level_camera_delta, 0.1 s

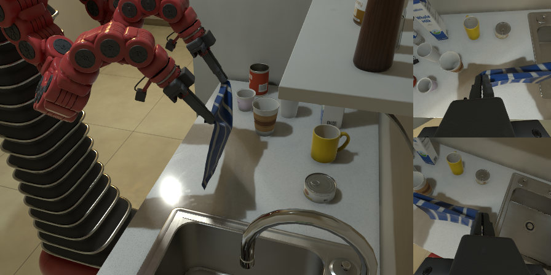R -15 525 802, 61 79 0, -2 1 -100, 2. L 25 525 1002, 52 84 -13, -25 1 -97, 2. Camera 1703, -2 59 81, 100 4 0

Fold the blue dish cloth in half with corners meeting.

R539538492499501500499 L539537493499500500501
